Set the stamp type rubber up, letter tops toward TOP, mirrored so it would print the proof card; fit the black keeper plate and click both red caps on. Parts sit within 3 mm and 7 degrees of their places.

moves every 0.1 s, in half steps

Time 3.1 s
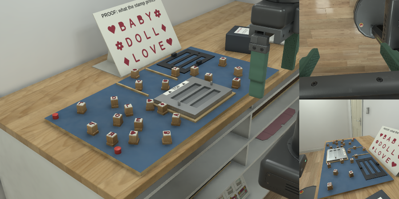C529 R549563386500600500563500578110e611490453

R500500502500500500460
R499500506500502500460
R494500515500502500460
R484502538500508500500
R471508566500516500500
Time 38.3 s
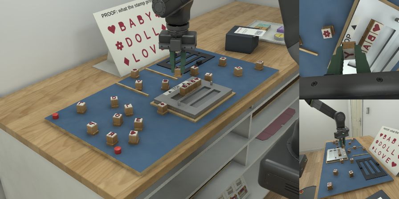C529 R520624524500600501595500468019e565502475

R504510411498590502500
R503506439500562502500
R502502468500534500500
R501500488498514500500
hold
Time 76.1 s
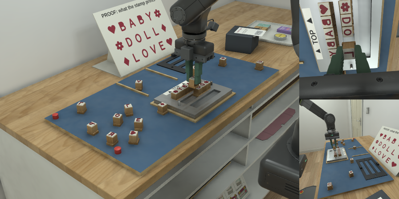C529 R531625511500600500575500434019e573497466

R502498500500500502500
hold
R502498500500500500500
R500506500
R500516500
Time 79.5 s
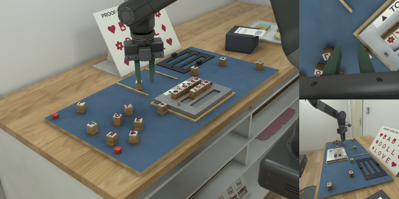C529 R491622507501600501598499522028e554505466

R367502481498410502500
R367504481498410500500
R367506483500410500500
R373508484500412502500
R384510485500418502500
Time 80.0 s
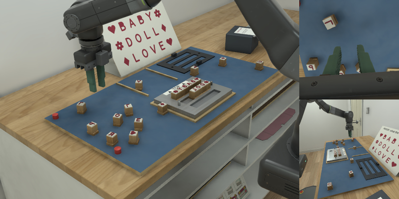C529 R455624502501600500550499586028e532522466

R410510488500436502500
R447506494498462502500
R477500496498482502500
hold
R500498500
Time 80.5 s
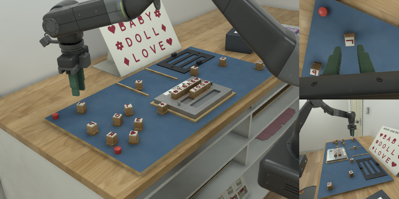C529 R444625501500600500526500596028e523531465

hold
hold
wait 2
R504496502
hold
R504498502
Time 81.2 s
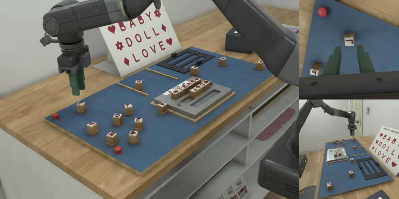C529 R444625501500600500527500596028e523531465

hold
hold
R504518500
R504540500500502500500
R502552500
R502548502
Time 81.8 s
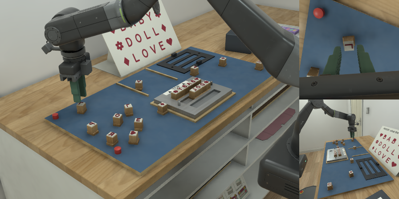C529 R445632501500600500528500596028e521534466

R504538500
R504524500
R502510500
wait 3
R502498500500500500472
hold
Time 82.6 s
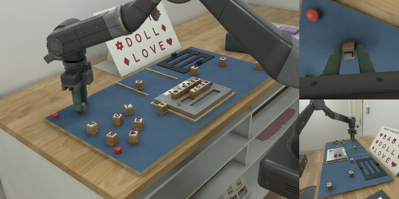C529 R445638501500600500528500596028e519537466

hold
hold
hold
hold
R502484502
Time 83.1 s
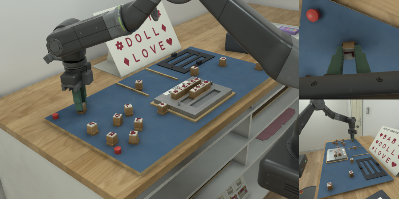C529 R445638501501600500528500596019e519537466

R502458502
R508438501500504502500
R518432500500510500500
R543440503500528500500
R577456505500552500500
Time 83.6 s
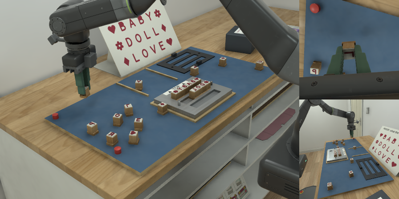C529 R451624502500600500542500591019e526528465

R608474508500572500500
R622488509500582500500
R628496510500588498500
R632498509500590498500
R632498509500590500500
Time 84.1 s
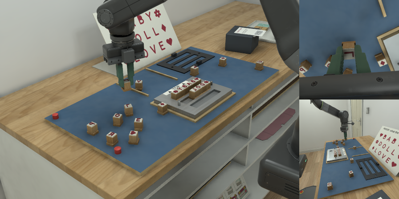C529 R480622504500600500591500542019e546510465

R630500510500590500500
R630502510500590498500
R630506510500590498500
R626510508500588500500
R616510507500582500500
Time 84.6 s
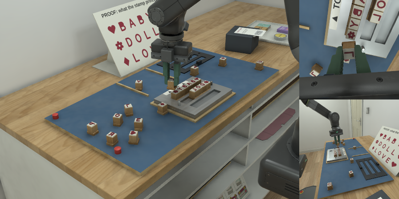C529 R517623506499600500589501455019e565499464

R589508506500562498500
R555504504502538498500
R526502501502518498500
R510500499500506500500
hold
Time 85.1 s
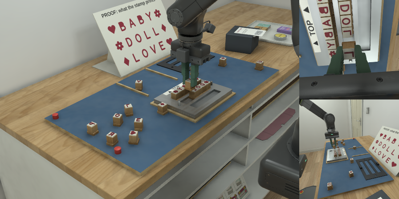C529 R528624507500600500575500433019e572497464

hold
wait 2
R500500500
R498500498
hold
hold
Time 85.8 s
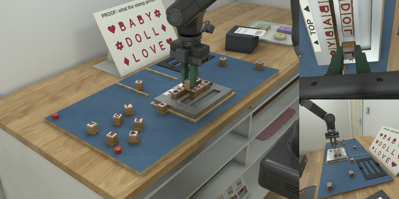C529 R527625507500600500575500434019e572497464

hold
R502510500
R502522500
R502530500
R502532500
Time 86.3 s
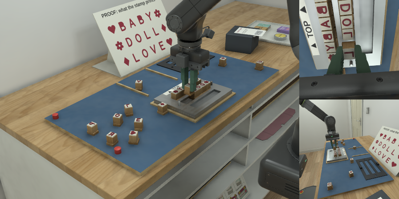C529 R527630507500600500575500434019e569498466

R504530502
R504524502
R502520502
R502516500
R502508500
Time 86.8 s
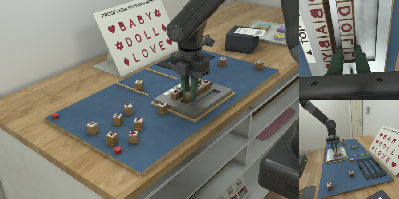C529 R528635508500600500575500434019e564501469

hold
hold
R502500500500500500510
R502500500500500500509
hold
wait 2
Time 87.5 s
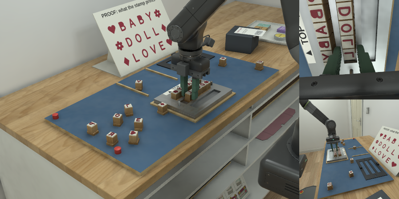C529 R528636508500600500575500434028e564501469

hold
R500490500
R500470500
R498456496
R491452491
R472460481
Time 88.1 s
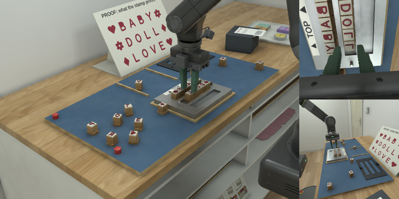C529 R527628507500600500575500434028e569498465

R444472468
R425486458
R418498453
R433504461
R459502476
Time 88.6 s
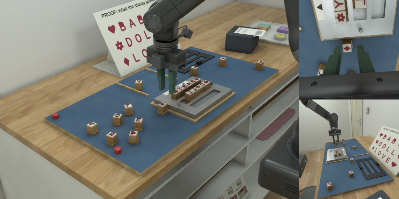C529 R509625497500600500575500434028e563500461

R483500490
hold
R502500498
hold
hold
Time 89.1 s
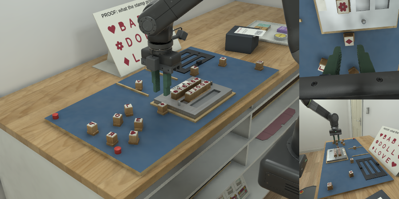C529 R506625495500600500575500434028e561500460

hold
R502518502
R502540502
R502552500
R502550500
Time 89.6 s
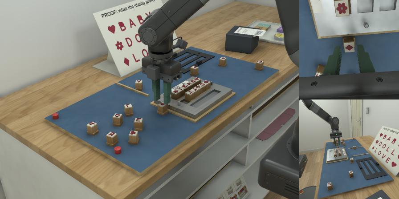C529 R506633496500600500575500434028e556503462

R502538500
R502526500
R502512500
hold
hold
R502498500500502500472
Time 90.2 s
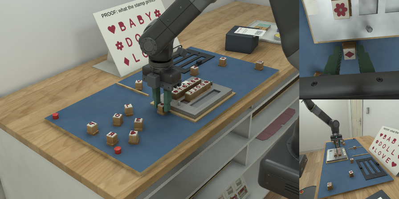C529 R506638496500600500575500434028e552506463

hold
hold
hold
R502494500
R502476500
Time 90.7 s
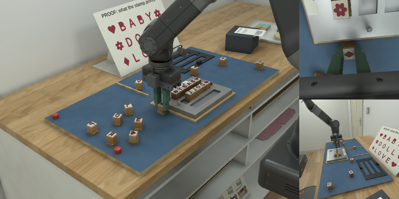C529 R506638496500600500574500433019e552506463

R504454500
R508442501
R517444504
R538458514
R557474524
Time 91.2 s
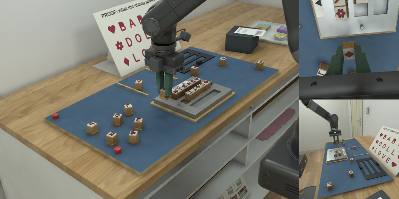C529 R510626497500600500574500433019e563500461

R567490527500498500500
R565498527
R546502519
R525500509
R510500503
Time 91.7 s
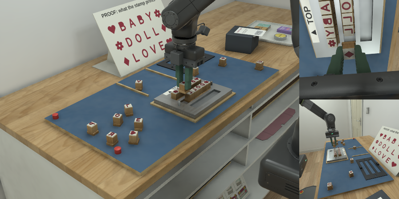C529 R523625503500600500575500434019e570497462

hold
hold
hold
R502510500
R502522500
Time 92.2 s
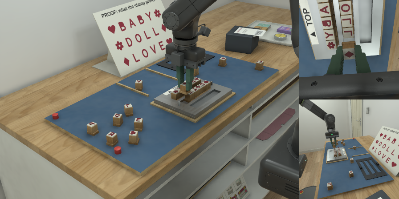C529 R524626503500600500575500434019e570497463

R502530500
R500530500
R502528500
R504524502
R504522502
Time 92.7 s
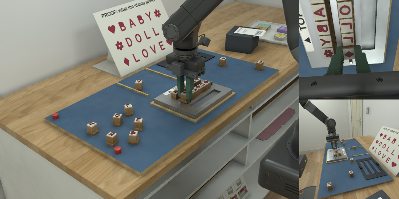C529 R524634503500600500575500434019e564500466

R504516502
R502508500
hold
hold
R502502498500500500510
R502502498500500500509
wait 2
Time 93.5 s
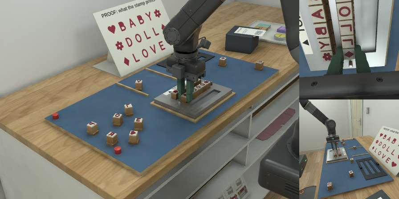C529 R524635504500600500575500434020e563501467

hold
R500498500
R500486500
R502466500
R504450504
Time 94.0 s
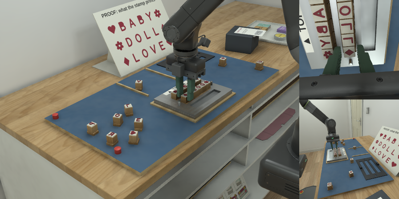C529 R524633504500600500575500434028e565500466

R510444513
R520452536500498500500
R538464566500496500500
R553480595500494500500
R561492610500492500500
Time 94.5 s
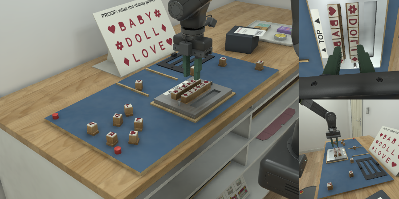C529 R531622517499600500577500436028e574497468

R563498616500492498500
R565500617502492498500
R565500617502492500500
R565500617502492500500
R565504617502492500500
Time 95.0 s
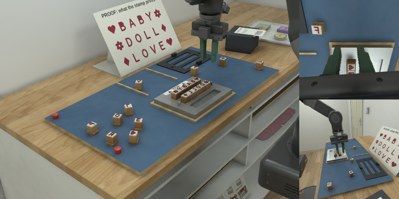C529 R548622548499600500581500441028e576501485

R565508617502492498500
R563510612502492498500
R558512602502492500500
R545510579
R528506549502498500500
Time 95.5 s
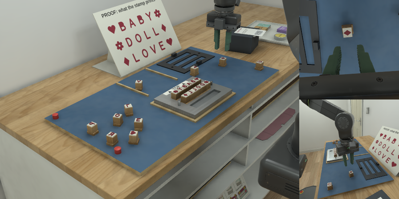C529 R564624576500600500585500447028e579510503

R512500521
hold
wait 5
R500498496
hold
hold
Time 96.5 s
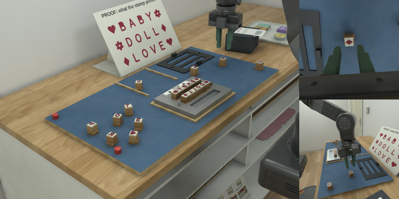C529 R565625579500600501585500447028e580511505

hold
R500518496
R500540496
R500552496
R500550496
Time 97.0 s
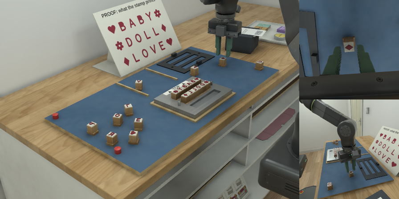C529 R565633579500600500585500447028e578514508

R500538498
R500524498500500500500
R502512498
hold
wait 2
R500496496500500500472
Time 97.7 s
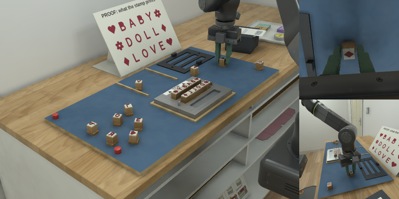C529 R565638579500600500585500447028e577517511

hold
R500498498
hold
hold
hold
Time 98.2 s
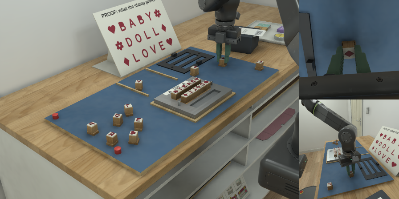C529 R565638579500600500585500447019e577517511

R500484498
R500460498
R499440492
R498432484
R492440463500502500500
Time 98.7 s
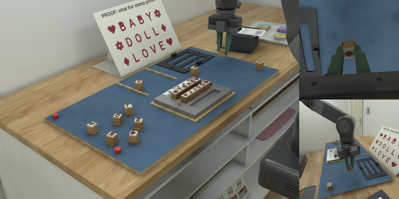C529 R565626577500600500585500447019e579512505

R482458432500506500500
R475476406500508500500
R474488392500508500500
R473496386498508500500
R471500385498510500500
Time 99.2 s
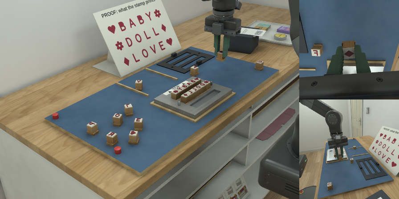C529 R558621551500600500581500441019e580502487

R471504385500510500500
R473506384500508500500
R473508388498508500500
R475510398498508500500
R481510422498506500500
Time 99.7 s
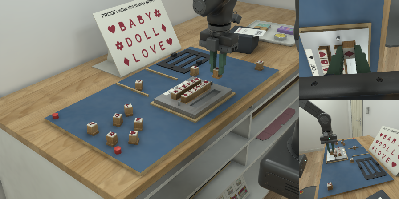C529 R550624522501600500576500435019e581496471

R488506451
R496502478500502502500
hold
hold
hold
hold
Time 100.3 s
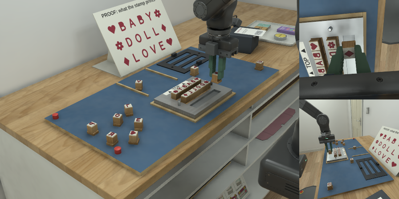C529 R549624518500600500575500434019e581495468

hold
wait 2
R502512500
R502524500
R500530500
R500530498
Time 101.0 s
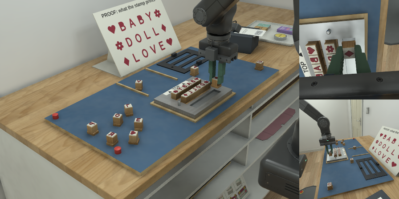C529 R549630518500600500575500434019e578496470

R500528498
R502524498
R502520500
R502516500
R502512500
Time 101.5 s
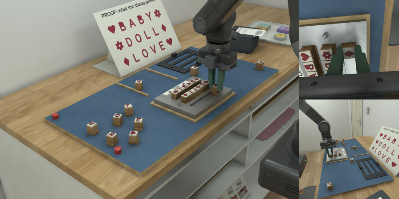C529 R549635518500600500575500434019e574499474

hold
hold
R502502500500500498510
R502502500500500498509
R502502500500500500500
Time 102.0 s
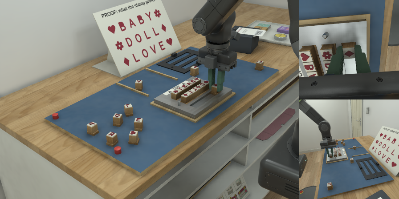C529 R549635518500600500575500434027e574499474

hold
hold
hold
R500488500
R500466500
R498450498500496500500
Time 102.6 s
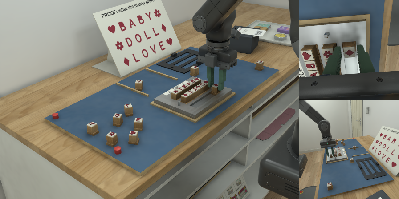C529 R549632518500600500575500434028e576498473

R491446495500490500500
R473454489500470500500
R448466482500442500500
R427480474500420500500
R416492471500408500500
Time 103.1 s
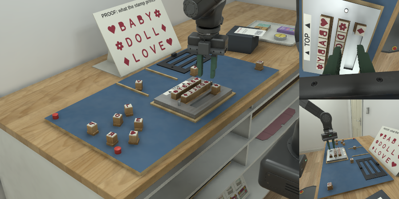C529 R539622515500600500595500468028e578495466

R410498470498404500500
R410500470498402500500
R410500470500400500500
R412500468500400500500
R410500468498402502500
